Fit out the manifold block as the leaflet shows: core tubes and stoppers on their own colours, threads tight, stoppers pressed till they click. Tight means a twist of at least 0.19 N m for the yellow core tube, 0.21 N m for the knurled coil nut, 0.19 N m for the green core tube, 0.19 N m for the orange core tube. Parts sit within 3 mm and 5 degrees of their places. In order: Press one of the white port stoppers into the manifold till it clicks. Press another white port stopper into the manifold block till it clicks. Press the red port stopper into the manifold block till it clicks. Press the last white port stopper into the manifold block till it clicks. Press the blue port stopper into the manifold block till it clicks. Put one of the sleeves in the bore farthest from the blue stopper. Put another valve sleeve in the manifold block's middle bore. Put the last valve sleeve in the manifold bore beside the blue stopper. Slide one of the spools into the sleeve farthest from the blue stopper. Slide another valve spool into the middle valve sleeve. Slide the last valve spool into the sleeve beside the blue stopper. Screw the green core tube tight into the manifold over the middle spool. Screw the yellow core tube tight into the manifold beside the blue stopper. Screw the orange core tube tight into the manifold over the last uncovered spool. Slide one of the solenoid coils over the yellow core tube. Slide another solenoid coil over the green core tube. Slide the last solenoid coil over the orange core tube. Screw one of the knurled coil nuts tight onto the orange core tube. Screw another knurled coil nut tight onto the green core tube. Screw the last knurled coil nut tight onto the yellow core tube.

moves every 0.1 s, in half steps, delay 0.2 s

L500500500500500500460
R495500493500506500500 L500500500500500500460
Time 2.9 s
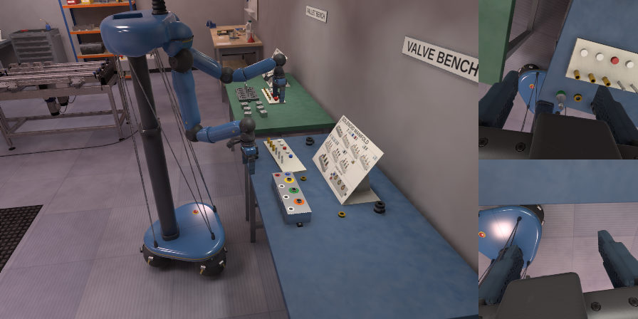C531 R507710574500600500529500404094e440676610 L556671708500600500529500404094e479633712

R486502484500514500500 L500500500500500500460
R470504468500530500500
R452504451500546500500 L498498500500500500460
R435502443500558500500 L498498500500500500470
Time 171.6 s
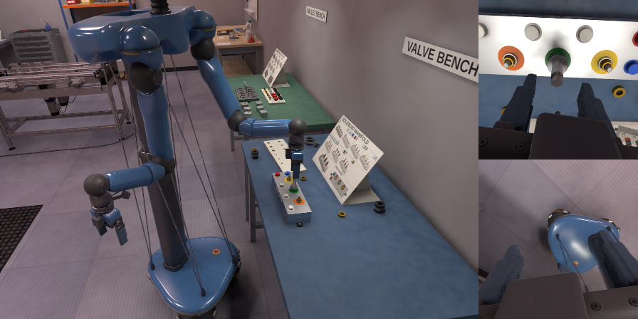C531 R383702452500600500412500547094e420666520 L559699546501600500500500600053e495654592

L489514569500466500500
L494506531
hold
hold
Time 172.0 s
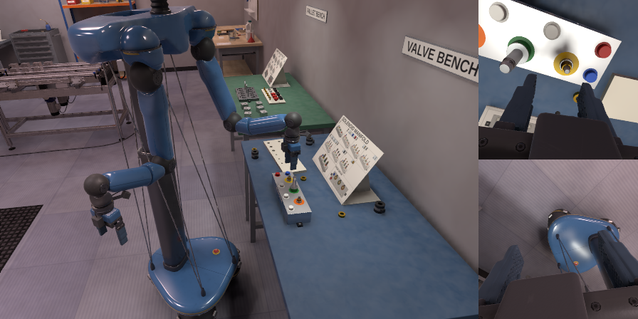C531 R383702453500600500412500547094e420666520 L557700563500600500472500596053e489659601

L500502498
B501501497
B503506488
B506513476
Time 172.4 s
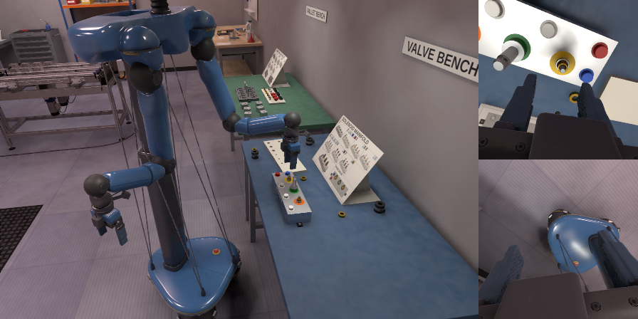C531 R383702452500600500412500547094e420666520 L556700563500600500471500596053e489659602

B509520464
B512525454
B515530444
B517534436
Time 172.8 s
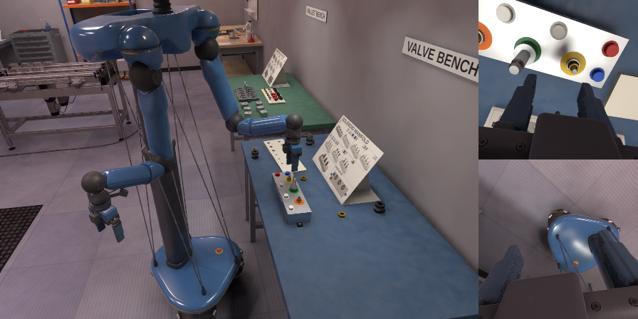C531 R379703459500600500415500553094e420666524 L559699557501600500478500597053e494660601

B518537430
B519538427
B520538425
B520538426
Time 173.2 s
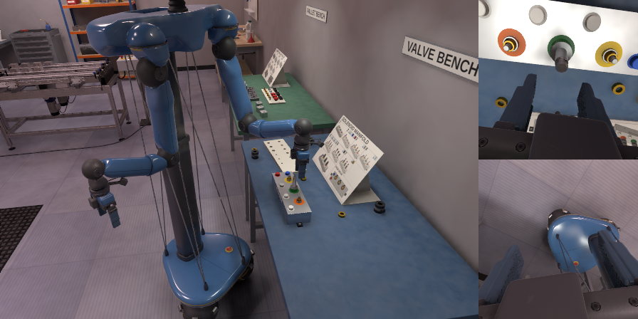C531 R370702480500600500427500569094e423666535 L566700542500600500497500600053e510659597

B519537430
B518534435
B516530442
B513526451
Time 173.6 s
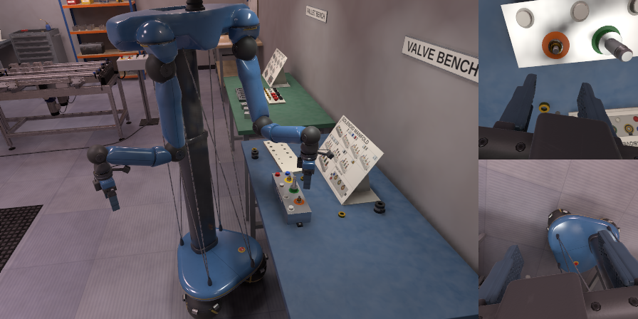C531 R365702505500600500444500583094e428666548 L569700522500600500519500598053e527659588

B509520461
B506514473
B503507486
hold
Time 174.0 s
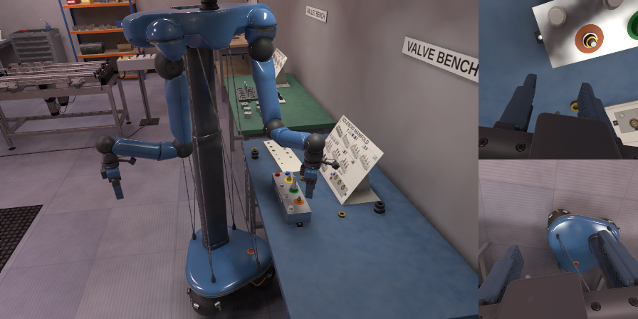C531 R365702523500600500458500591094e434666555 L570700508500600500534500594053e538659580

hold
L498498500
hold
hold
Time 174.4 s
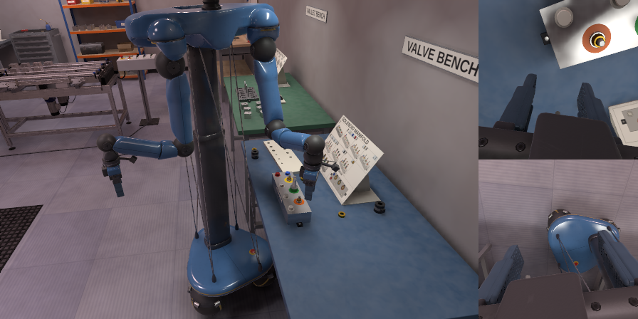C531 R364702526500600500460500592094e435666556 L569700506500600500536500593053e539659578

hold
hold
hold
hold
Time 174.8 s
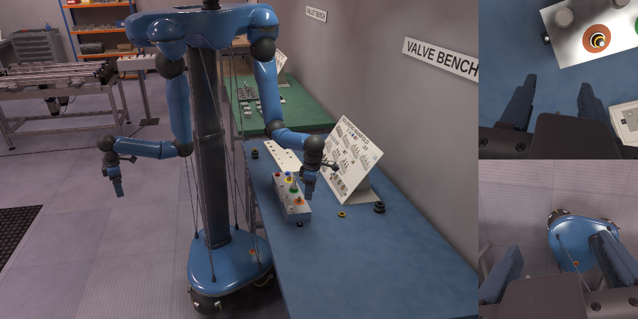C531 R364702526500600500460500592094e435666556 L569700506500600500536500593053e539659578

L516486500500492500500
L538474501500484500500
L568464501500472500500
L595458502500460500500
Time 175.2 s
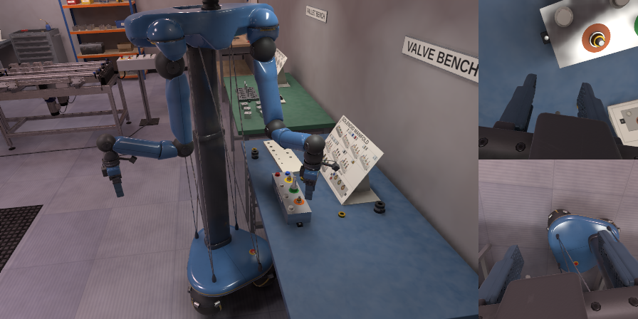C531 R364702526500600500460500592094e435666556 L570699506500600500534500594053e540659578

L614454505500452500500
L624452510500446500500
L627450514500444500500
L626448520500444500500
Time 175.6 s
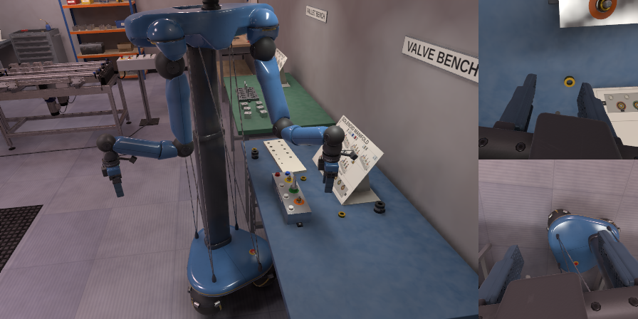C531 R364702526500600500460500592094e435666556 L590690507500600500506500600053e550654572

L625448528500444498500
L624450536500444498500
L621450544500444498500
L616450553500444500500
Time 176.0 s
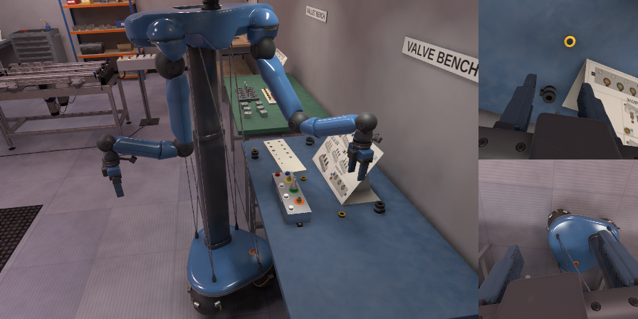C531 R364702526500600500460500592094e435666556 L618679511500600500463500593053e566645567

L609450564500444500500
L603452576500444498500
L594464587500446498500
L584478596500446498500
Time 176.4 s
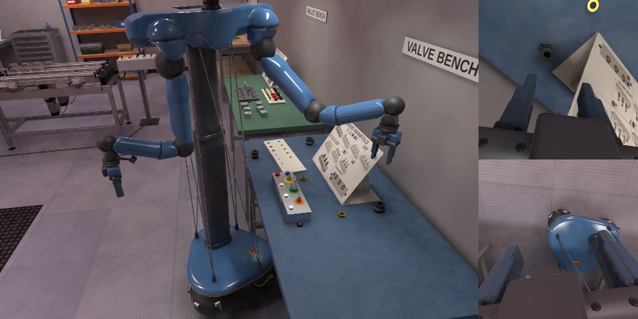C531 R364702526500600500460500592094e435666556 L644668523500600500427500569053e583633568

L571494604500444500500
L560506613500444500500
L547516619500444498500
L534526623502446500500
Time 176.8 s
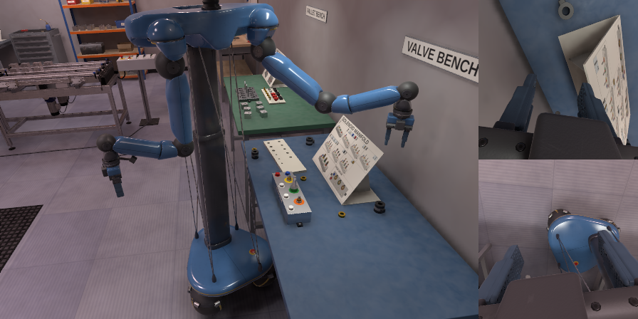C531 R364702526500600500460500592094e435666556 L663663543500600500405500532053e594626577

L524532626502446500500
L516538627500444498500
L508542628500444498500
L499544629500444500500
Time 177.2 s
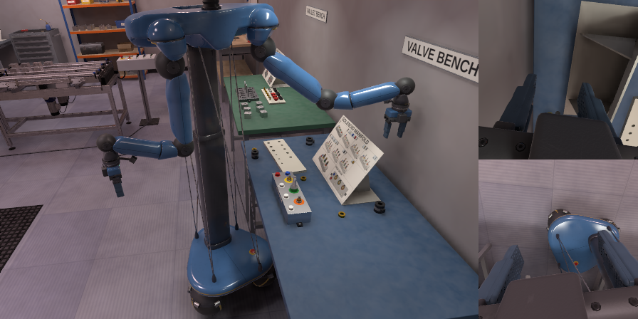C531 R364702526500600500460500592094e435666556 L672668571500600500401500490053e597629591

L493546628500444500500
L490548628502446500500
L484548627502446500500
L480548626500444500500
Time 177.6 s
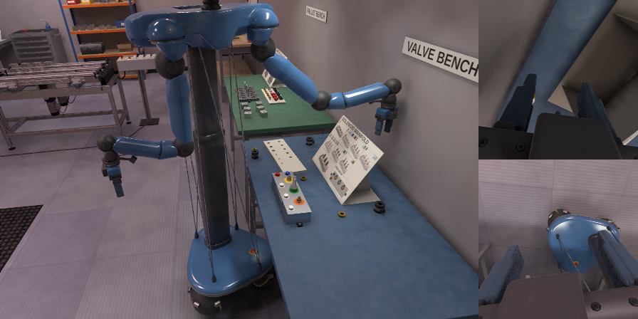C531 R364702526500600500460500592094e435666556 L672678599500600500414500449053e594636605

L478546626500444500500
L474544626502446500500
L475538616502450500500
L475536600500456500500
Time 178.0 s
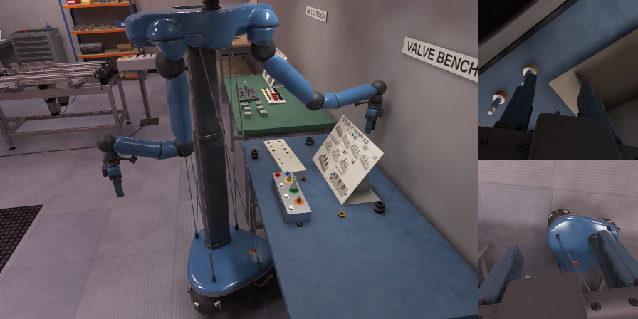C531 R364702526500600500460500592094e435666556 L668689628500600500443499418053e590640618

L481530572500466500500
L488524547502478500500
L495512522
hold
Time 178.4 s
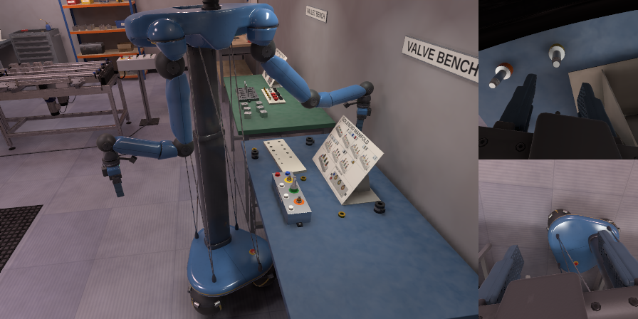C531 R364702526500600500460500592094e435666556 L663697649499600499474499403053e586641628

hold
L499508494
L500516488
L500520486
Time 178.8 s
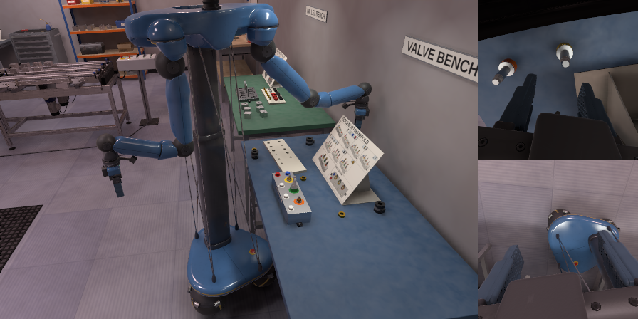C531 R364702526500600500460500592094e435666556 L662699652499600500478500403053e586641629

L500520486
L499534490
L501548496
L500558500
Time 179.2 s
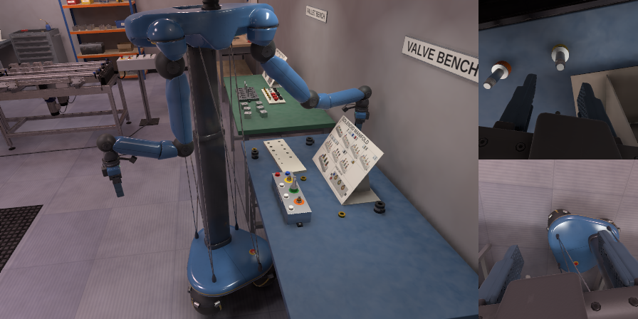C531 R364702526500600500460500592094e435666556 L662703649499600500478500403053e586642627

L500562502
L500558502
L500548500
L500532500
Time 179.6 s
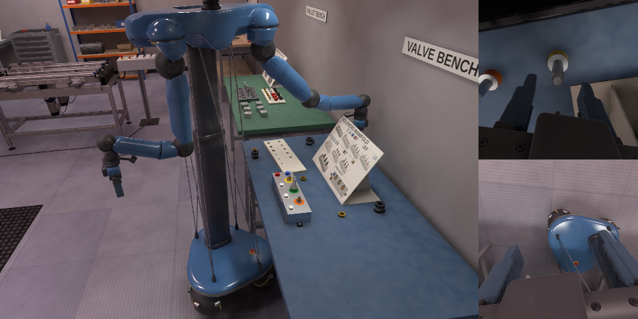C531 R364702526500600500460500592094e435666556 L662715649499600500478500403053e587641627

L498520500
L500510500
hold
hold
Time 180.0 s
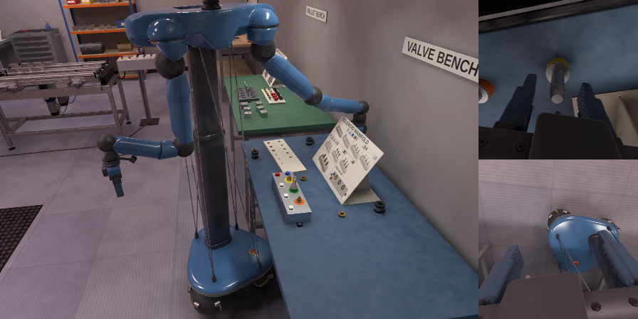C531 R364702526500600500460500592094e435666556 L662724649499600500478500403053e590638628

hold
L500498500500500500460
L500498500500500500460
L498500500500500500460
hold
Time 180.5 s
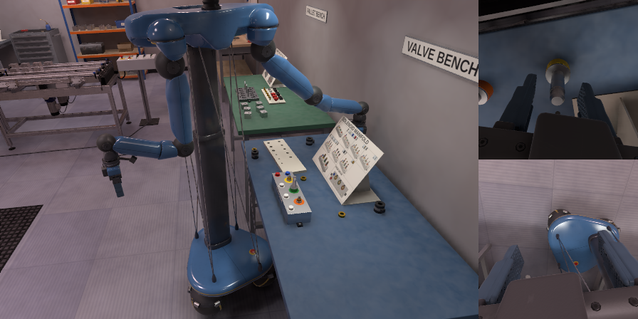C531 R364702526500600500460500592094e435666556 L662724649499600500478500403053e590637628

L500500500500500500461
hold
hold
hold
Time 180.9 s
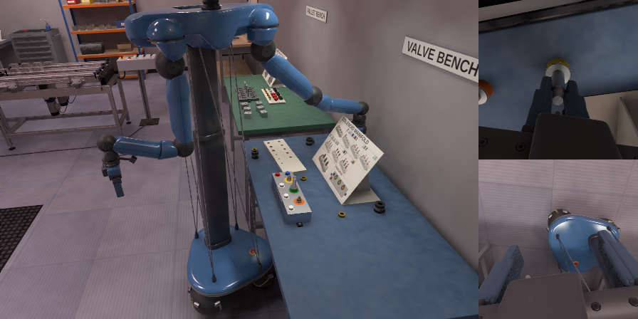C531 R364702526500600500460500592094e435666556 L662724649499600500478500403018e590638628

hold
hold
L500490500
L500472500
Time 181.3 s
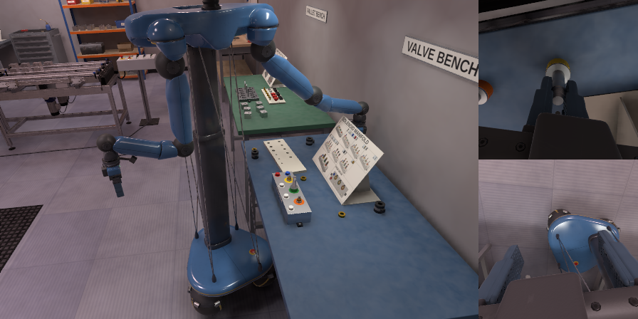C531 R364702526500600500460500592094e435666556 L662724649499600500478500403017e590637628

L500458500
L500452500
L500460500
hold
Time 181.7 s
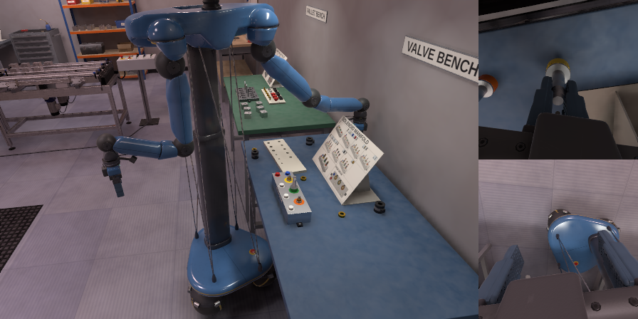C531 R365702526500600500460500592094e435666556 L662717649499600500478500403017e588640628

hold
L500500500
L500498500
hold
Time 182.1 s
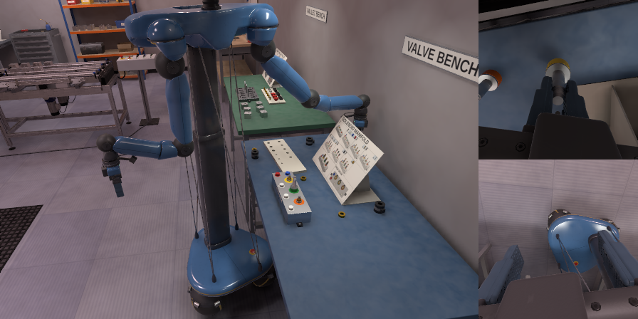C531 R364702526500600500460500592094e435666556 L662714649499600500478500403017e587641627

L500486500
L500464500
L500436500
L498412500
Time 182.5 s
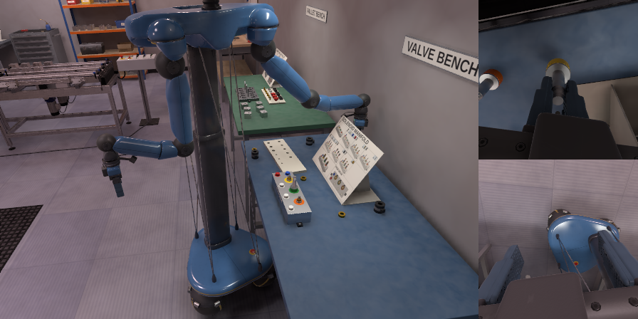C531 R365702526500600500460500592094e435666556 L662712649499600500478500403017e586641627

L493394507500496500500
L482382518500490500500
L461406535498482500500
L438462555498472502500
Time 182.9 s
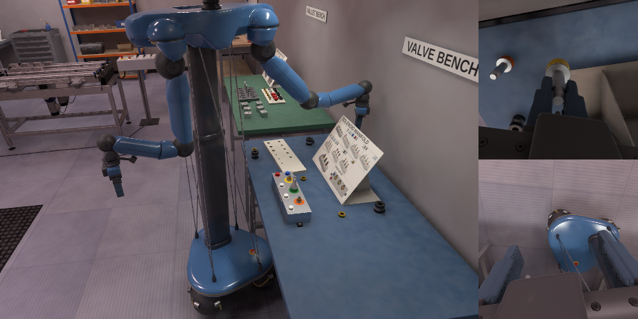C531 R365702526500600500460500592094e435666556 L661692650500600501480501402017e585643627

L413510563500464502500
L394534559500458500500
L381544535500456500500
L374546504500454502500
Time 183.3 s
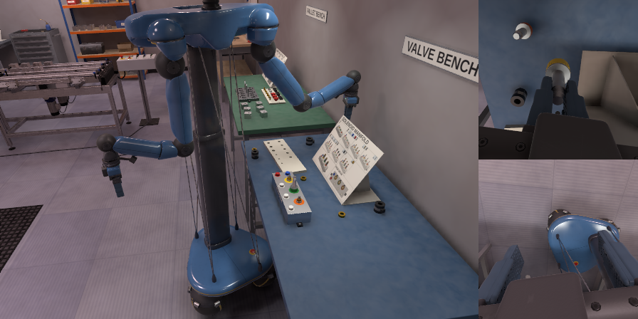C531 R365702526500600500460500592094e435666556 L646685662500600500503500400017e578648631

L377544472500454502500
L382542446500456502500
L393536424500456502500
L411528408500454502500
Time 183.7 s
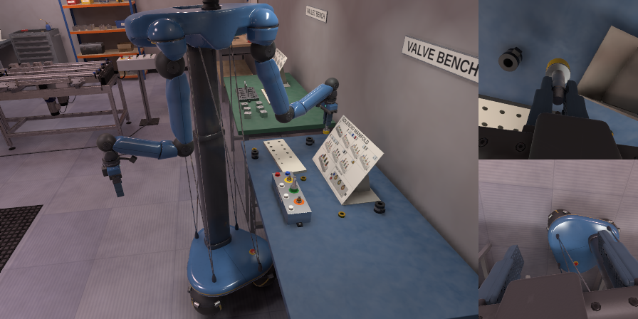C531 R364702526500600500460500592094e435666556 L619695661500600500537500407017e555660626

L431520394500454500500
L451514381500456500500
L470508373498456502500
L485504369498454500500
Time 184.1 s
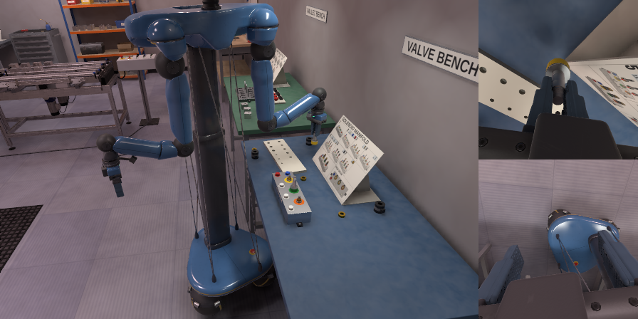C531 R364702526500600500460500592094e435666556 L601701639500600501566500425017e532666612

L493502368498454500500
L497500367498456500500
L493498368498456500500
L483496369498454500500
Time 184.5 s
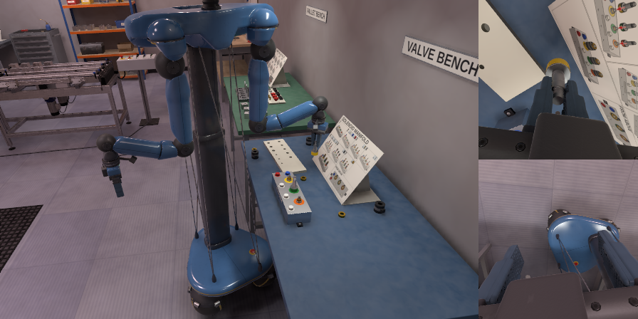C531 R364702526500600500460500592094e435666556 L597702611500600501588501452017e521666610

L464494374498454500500
L440492387498456500500
L413492406498456500500
L395492426498454500500
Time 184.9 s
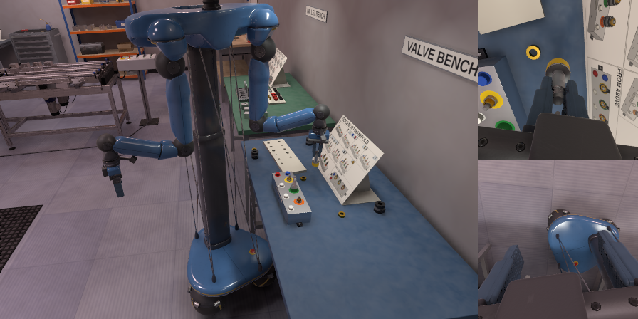C531 R365702526500600500460500592094e435666556 L591701584500600501599500485017e521666612

L388494443498456500500
L393496458498460502500
L411498470498468502500
L440500480498478502500
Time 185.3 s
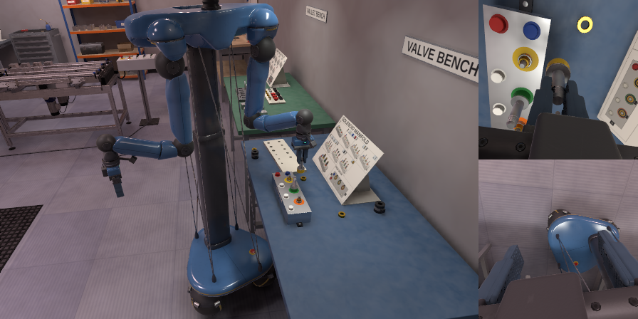C531 R364702526500600500460500592094e435666556 L568699569501600501598499518017e514665621

L467500488498488502500
L487500494
hold
hold
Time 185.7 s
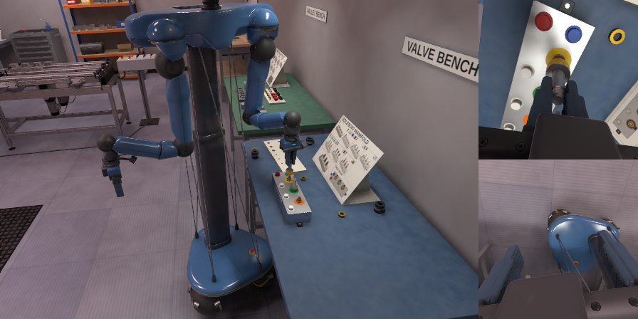C531 R364702526500600500460500592094e435666556 L556699565500600500595500532017e513663629

hold
L502504498500494500500
L504510499500488500500
L504516501
L502522502
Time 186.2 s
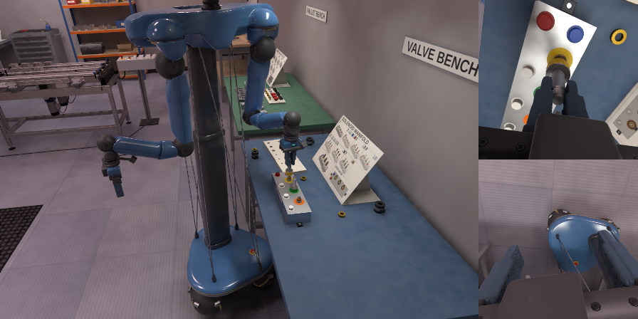C531 R364702526500600500460500592094e435666556 L556700565500600499594500534017e513663629

L500524500
L500522500
L500518500
L500512500
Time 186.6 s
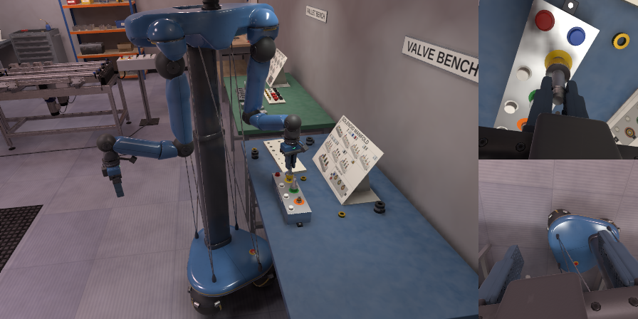C531 R364702526500600500460500592094e435666556 L557705565500600500593500537017e513663630

L498508500
L498506500500506500500
L500504500500542500500
L500504500500582500500
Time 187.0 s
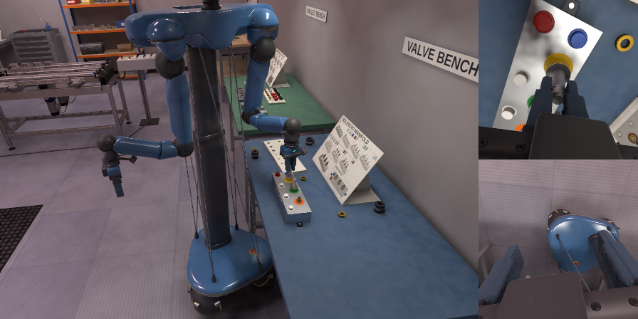C531 R364702526500600500460500592094e435666556 L557708565500600500593500537017e512663630

L500504500500600500500
L500504500500604500500
L502504500500604500500
L502502500500604500500
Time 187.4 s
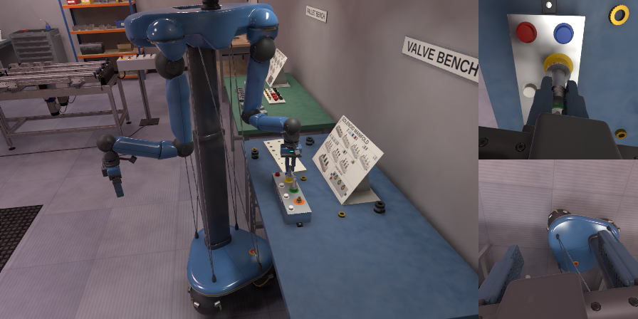C531 R364702526500600500460500592094e435666556 L557708565500600500599500487017e512663630

L502502498500604500500
L502502498500604500500
L502502498500602500500
L502502498500604500500
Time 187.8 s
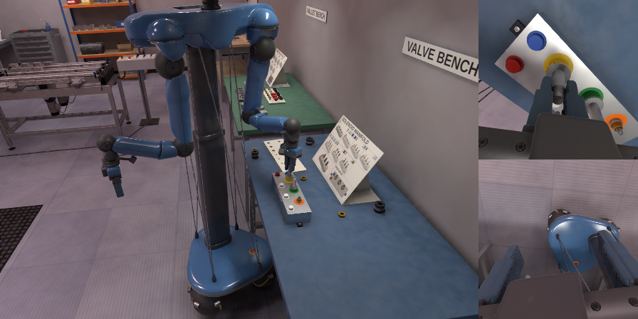C531 R364702526500600500460500592094e435666556 L557708565500600500561500421017e512663630

L502502498500604500500
L504502499500604500500
L504502497500604500500
L502502496500604500500
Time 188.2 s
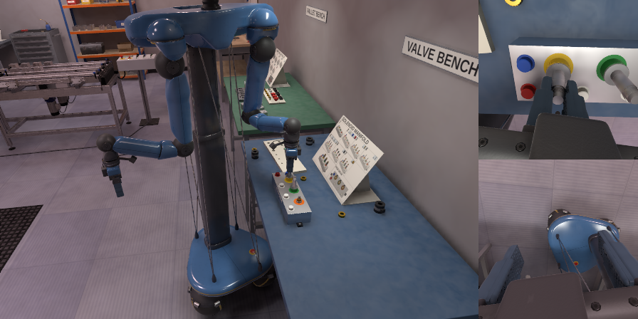C531 R364702526500600500460500592094e435666556 L556708566500600500487500401017e512663630

L502502496500604500500
L502502496498604500500
L502502496498604500500
L502502496500604500500
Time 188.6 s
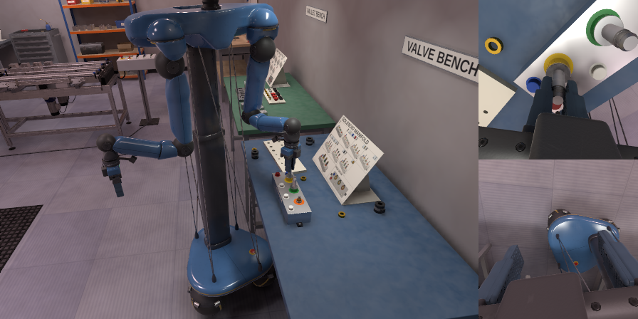C531 R364702526500600500460500592094e435666556 L557708566499600501421500439017e513663630

L502502496500602500500
L502502496498604500500
L501502496498604500500
L501502496498604500500
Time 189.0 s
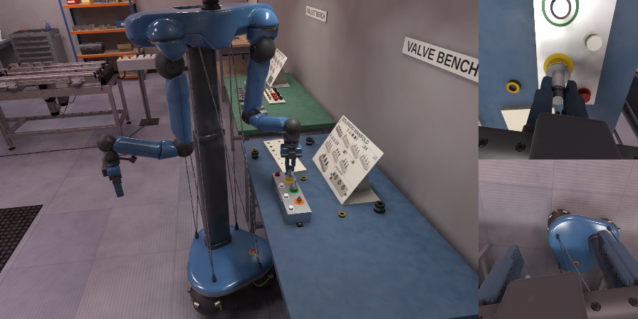C531 R364702526500600500460500592094e435666556 L557708566500600501401500512017e513663630

L501502496498604500500
L501502496500604500500
L501500496500604500500
L501500496498604500500
